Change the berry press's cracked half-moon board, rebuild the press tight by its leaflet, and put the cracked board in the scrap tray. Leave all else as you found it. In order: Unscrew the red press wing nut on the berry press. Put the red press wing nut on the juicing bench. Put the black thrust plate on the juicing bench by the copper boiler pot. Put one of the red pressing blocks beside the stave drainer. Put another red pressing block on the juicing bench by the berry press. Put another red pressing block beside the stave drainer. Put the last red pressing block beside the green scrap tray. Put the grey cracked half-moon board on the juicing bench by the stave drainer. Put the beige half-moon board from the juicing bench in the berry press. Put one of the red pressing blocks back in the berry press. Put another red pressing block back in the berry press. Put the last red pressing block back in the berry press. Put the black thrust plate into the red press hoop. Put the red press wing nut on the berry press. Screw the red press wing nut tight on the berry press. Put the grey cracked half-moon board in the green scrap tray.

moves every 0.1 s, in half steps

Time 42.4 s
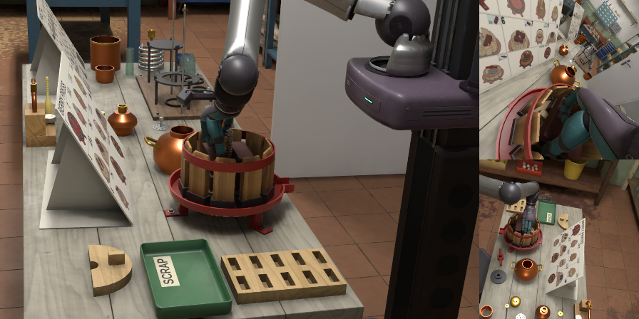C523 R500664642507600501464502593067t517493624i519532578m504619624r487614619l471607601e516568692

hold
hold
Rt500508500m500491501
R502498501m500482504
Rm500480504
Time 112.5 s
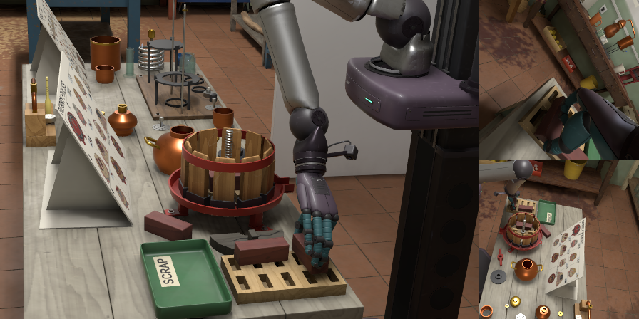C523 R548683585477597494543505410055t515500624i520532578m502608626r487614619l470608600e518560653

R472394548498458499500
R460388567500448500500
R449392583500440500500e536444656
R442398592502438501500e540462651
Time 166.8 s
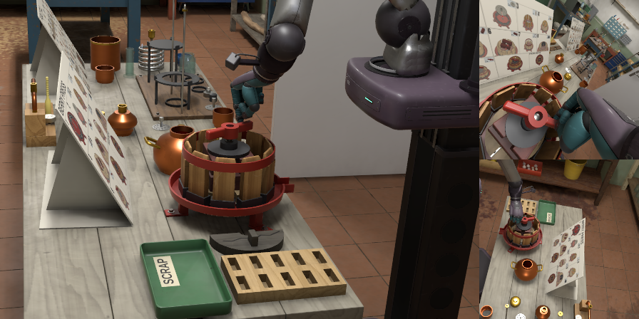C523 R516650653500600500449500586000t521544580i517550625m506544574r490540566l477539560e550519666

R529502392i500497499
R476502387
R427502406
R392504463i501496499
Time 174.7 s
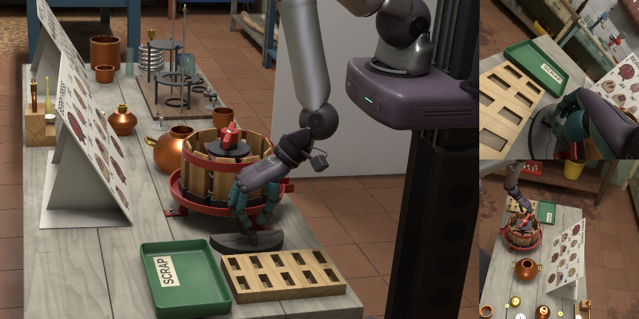C523 R522681601498600509403500476016t516533623i521563624m504565625r488568621l473570609e529549636

hold
Rt500498501
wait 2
R501516502
R501534502500498500500
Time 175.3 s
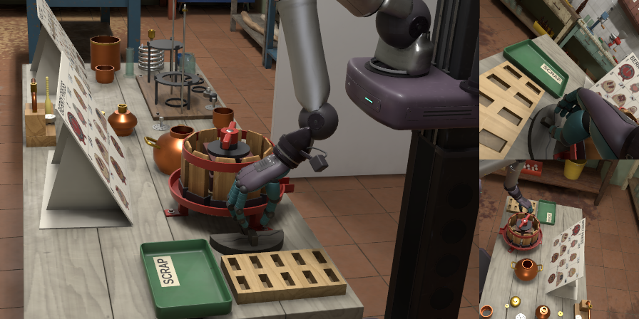C523 R522682601498600508403500476026t515526625i521567625m504567625r488568621l473570609e529550636

R501544502
R501538502
R501524502
hold
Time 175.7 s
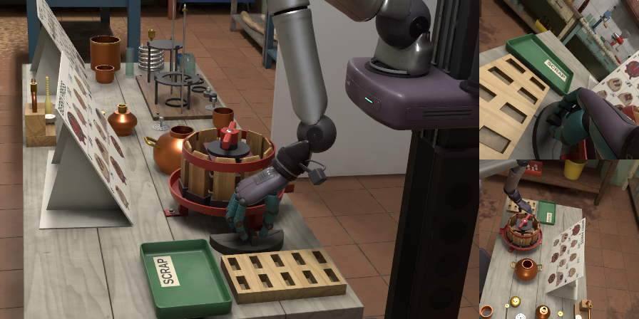C523 R522689601498600509403501475026t515526625i521567625m504567625r488568621l473570609e526556634

hold
hold
Rt500506500i500496500m500496500r500495500l500495500
hold
Rt500506500i500496500m500495500r500495500l500495500
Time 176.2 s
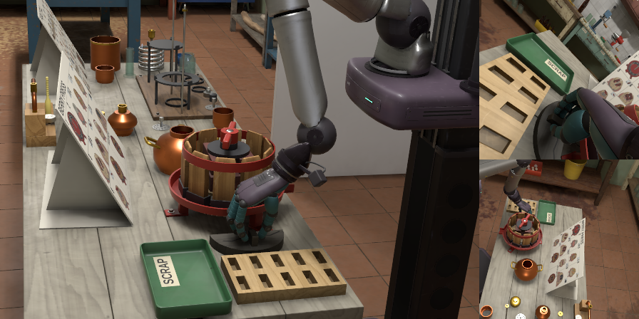C523 R522689601498600509403500475019t515530625i521564625m504564625r488564621l472566609e526557634

Rt500505500i500496500m500495500r500495500l500495500
Rt500505500i500496500m500495500r500495500l500495500
Rt500500499i500496500m500495500r500495500l500495500
Ri500495500m501500500r500495500l500495500
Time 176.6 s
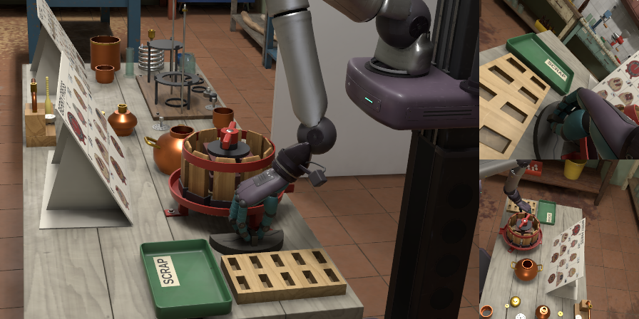C523 R522689601498600509403500475012t515533625i521560625m504560626r488558622l472560609e526557634

Rt501508498i500498499m500499499
Rt501516495i500497498m500498498
Rt502521493i499494497m500495498
R501494502t501518494i499491497
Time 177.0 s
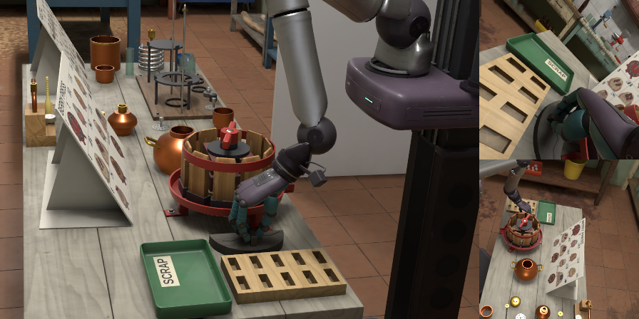C523 R522689601498600509403500475009t515536624i521561625m504560625r488555622l472557609e526557634

R501464502t501516495
R501426502t501515495
R499392502m501493497e547398539
R498380499500498500500e559388548
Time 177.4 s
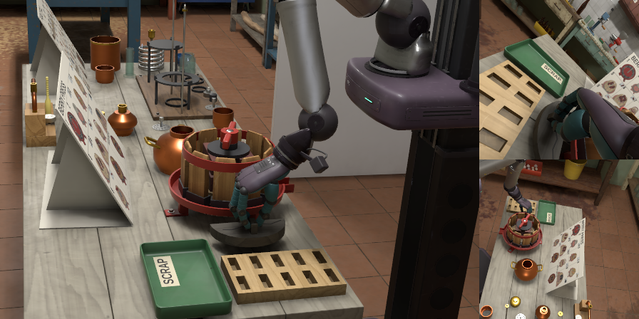C523 R522680601498600508403500475009t515537624i521561625m504561626r488554622l472557609e530547637

R489398488500480500500
R476430474500460500500
R462468458500440500500
R452494449500428500500
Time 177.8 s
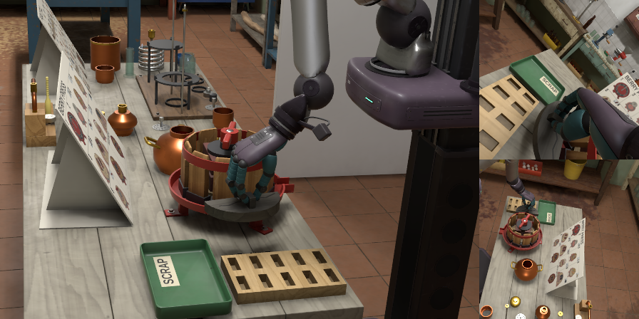C523 R518666597496600508409500458009t515537624i521561625m505561626r488554622l472557609e537535645

R450510444500422500500
R450518444500418500500
R449522446498418499500
R447524445498418499500
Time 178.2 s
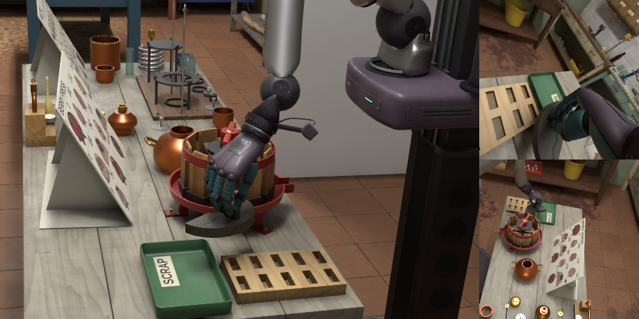C523 R509669587493600506438501421009t515537624i521561625m505561626r488554622l472557609e531539649

R447526445498420499500
R447526445499420502500
R449528446498420501500
R448528448498420501500
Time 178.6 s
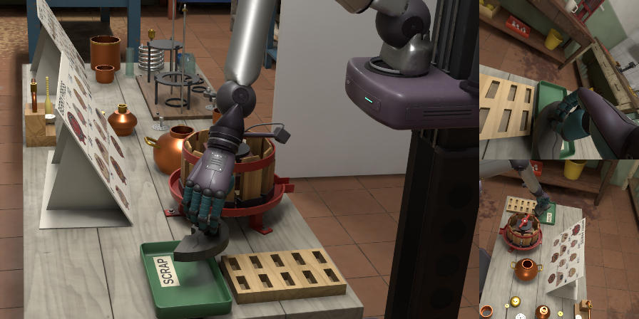C523 R500673577491600503481501402009t515537624i521561625m505561626r488554622l472557609e522551654

R450526450498424499500e453600505
R455522456500434500500
R471514471500454500500
hold
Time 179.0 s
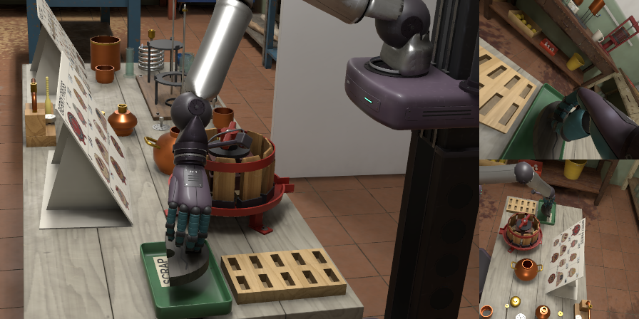C523 R493678569491600499521501402009t515537624i521561625m505561626r488554622l472557609e516565654

hold
Rt500514495i500490496
R501498502
hold
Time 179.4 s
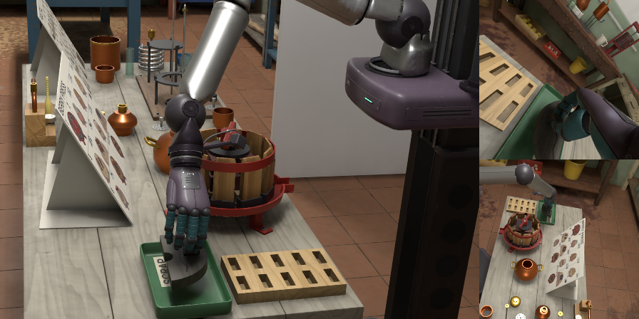C523 R492678568491600499524501403009t515536624i521560625m505561626r488554622l472557609e515566654

R499512502496500499500
R498536506492498498500
R498554508490496497500
R498556506
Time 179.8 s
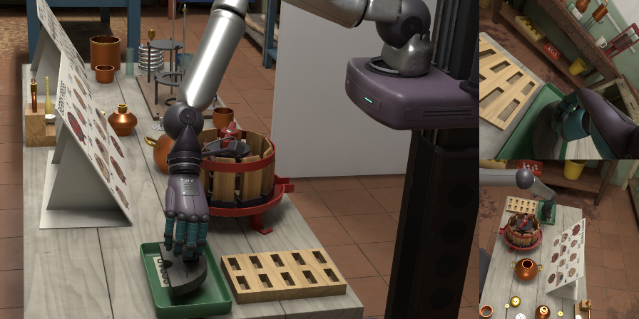C523 R492683569493600496525498403009t515536624i521560625m505561626r488554622l472557609e513572656

R499540504m500492496
R501522502
hold
hold
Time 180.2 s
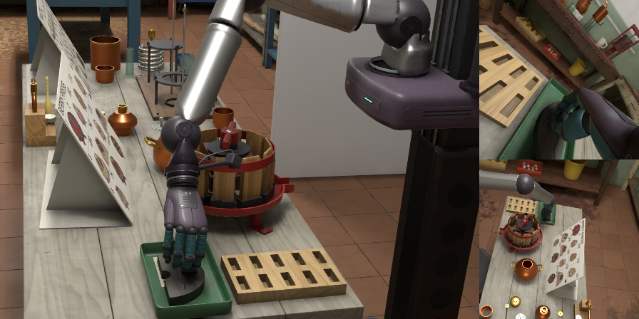C523 R492688569493600494526496404009t515536624i521560625m504560625r488554622l472557609e512578657

hold
Rt500507498i500495499m500496499
R501500502t501500500i500500501m500499500
Rt500498500i500502500m500502500r500502500l500502500
Rt500496500i500504500m500504500r500505500l500505500
R501498502t500488500i500511500m500511500r500511500l500513500
R502490501t500477500i500522500m500521500r500522500l500524500
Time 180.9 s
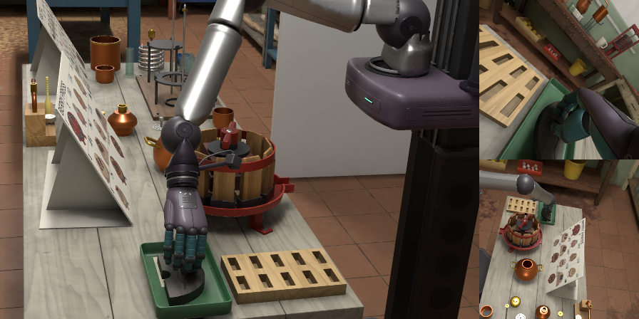C523 R492688569493600494526496404020t515530624i521566626m504566625r488560621l472563609e512578657

R502460501t500469500i500531500m500525500r500535500l498529499
R505426504t500468500i500534498m500530501r500536501l499529495
R513394514t500477499i500520498m500524500r500525500l501520493
R524380526t500487498i500508498r500513499l501512494
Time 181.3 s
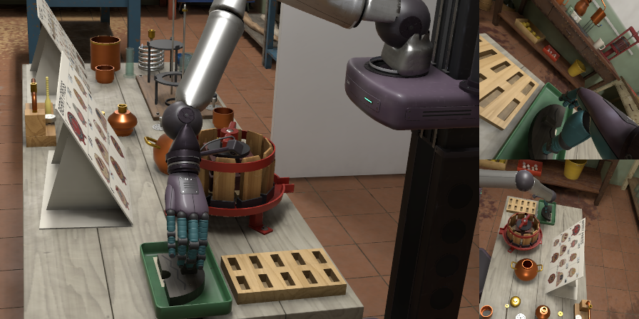C523 R492679569493600494526496404095t515493624i521605624m504601627r487601623l471599605e513570658

R537378538
R549384547
R557392554
R561400557
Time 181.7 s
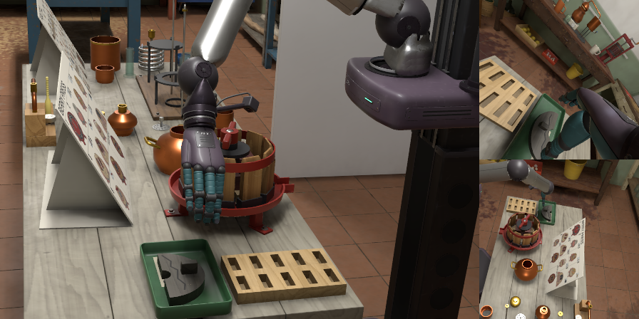C523 R499659576492600494526496403096t515488623i521602625m504606626r487606622l472602604e520551667

R555416553
R547434547
R531460530
hold
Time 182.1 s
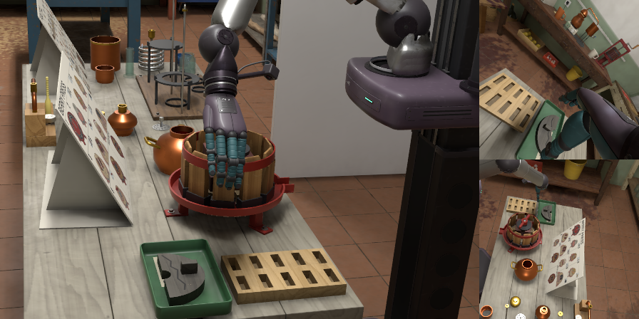C523 R507647584492600494526496403096t515488623i521602625m504606626r487606622l472602604e528540675

hold
R501498502
hold
hold
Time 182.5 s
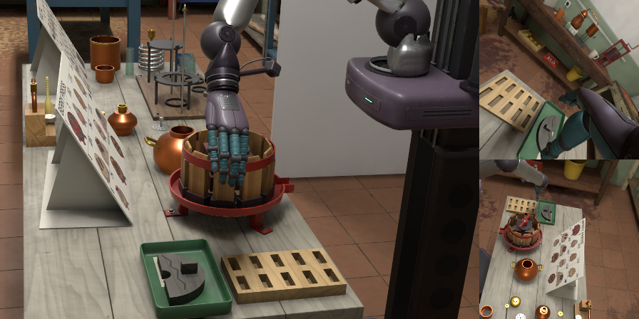C523 R508646584493600494526496404096t515488623i521602625m504606626r487606622l472602604e528539676

hold
hold
hold
hold
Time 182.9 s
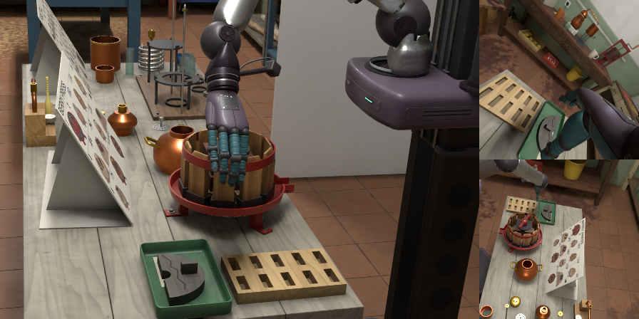C523 R508646584493600494526496404096t515488623i521602625m504606626r487606622l472602604e528539676

hold
